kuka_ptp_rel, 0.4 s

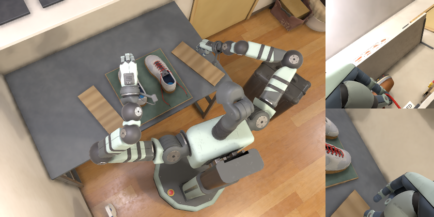R joints 137 50 53 117 39 3 -50, 520 -155 973, 15 8 -99, 86 48 17, 9, tips 13 24 105, 13 54 105, 5 37 63, -8 34 56. L joints 141 70 128 116 74 11 -50, 371 273 1404, 91 -22 -35, -34 9 -94, 0, tips 13 -35 105, 14 -42 105, 5 -37 56, -8 -35 50. Torso joints 640. Base. Camera -125 401 2260, 30 -18 -94, -36 -93 6

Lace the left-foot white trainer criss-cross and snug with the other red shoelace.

R: GRIP(9.0)
